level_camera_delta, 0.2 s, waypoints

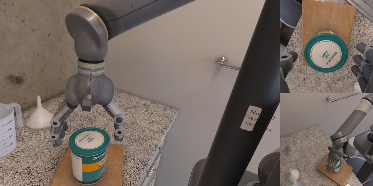R -96 322 408, 0 100 0, -100 0 -10, 131, tips 0 -79 176, 30 75 178, 0 75 178, -30 75 178. Camera 494, 5 41 91, 99 -13 0

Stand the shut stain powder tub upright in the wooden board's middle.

R500460501500500500499t500501500i500500500m500500500r500500500
